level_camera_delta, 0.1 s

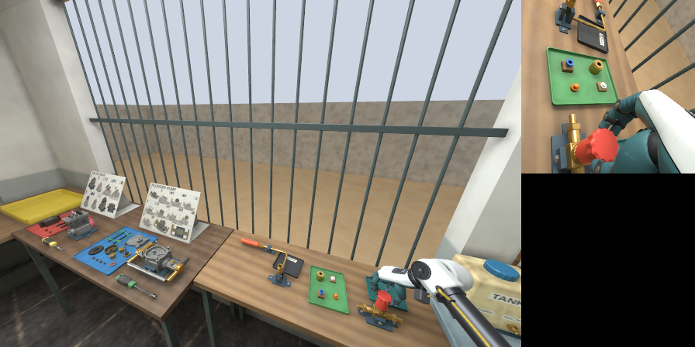R 433 614 420, 1 100 0, -54 1 84, 33, tips 14 22 124, 24 70 125, 6 71 126, -10 43 56, -22 42 51. Base. Camera 735, 0 35 94, 100 0 0

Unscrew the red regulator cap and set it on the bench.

R502497500500450500485t501535488i497482495m500482493r500501500l500500500 B500500500
